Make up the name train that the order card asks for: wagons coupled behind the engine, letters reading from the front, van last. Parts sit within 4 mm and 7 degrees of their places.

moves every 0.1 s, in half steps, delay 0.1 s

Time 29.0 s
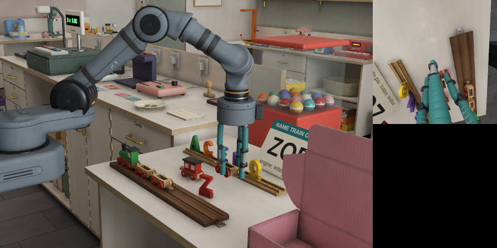C516 R530617552501600500453501412047e478520557

R389496479498494504500e424456506
R393516479498496504500e436472506
R406532482498496504500
R436544488
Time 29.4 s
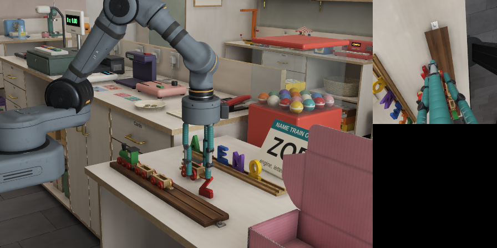C516 R507617548501600500457501410047e460509558

R466548493500498502500
R486542498
R496528500
R500514500
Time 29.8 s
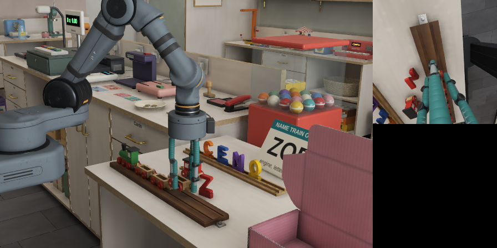C516 R500626547500600500458500409047e459510557

hold
hold
hold
R498502500
R498504500
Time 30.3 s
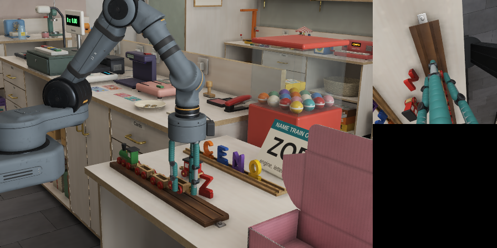C516 R500627547500600500458500409047e460511557

R498508500
R500510500
R500510500
R500510500
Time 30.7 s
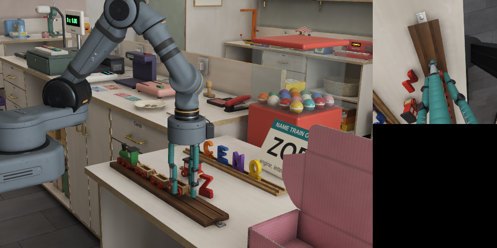C516 R500629547500600500458500409047e461511557

R500512500
R500512500
R500510500
R500506500
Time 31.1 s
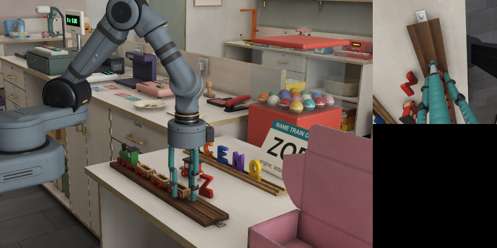C516 R500632547500600500458500409047e462513557

hold
hold
R500500500500500500516
hold
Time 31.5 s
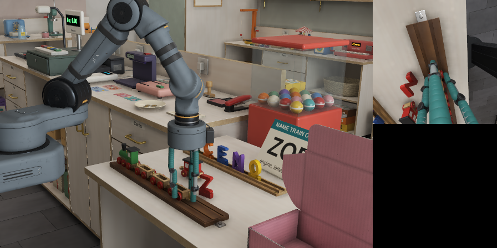C516 R500632547500600500458500409047e463513556

hold
hold
R500498500
R502480500500502500500
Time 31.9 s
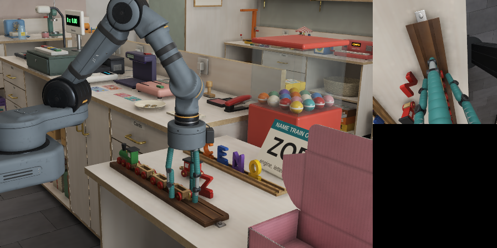C516 R500632547500600500458500409064e463513556

R504458504500506500475
R519436520500518500500
R535428535500532500500
R547440549500538502500
